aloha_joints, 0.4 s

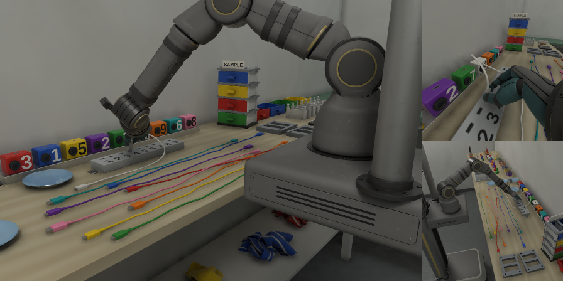R joints -22 56 4 85 96 -56 8, 617 89 52, 69 0 -72, 6 -100 6, 3, tips 14 29 104, 14 51 105, 5 38 53. Torso joints 537. Base. Camera -182 704 326, 62 -74 -26, -77 -64 0
[-0.385, 0.985, 0.072, 1.488, 1.670, -0.973, 0.146, 0.04, 0.014, 0.029, 0.104, 0.014, 0.051, 0.105, 0.005, 0.038, 0.053, 0.537, 0.000, 0.000, 0.000]

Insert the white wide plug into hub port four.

[-0.384, 1.022, 0.068, 1.441, 1.665, -0.973, 0.117, 0.00, 0.015, 0.053, 0.094, 0.017, 0.029, 0.095, 0.005, 0.038, 0.053, 0.537, 0.000, 0.000, 0.000]
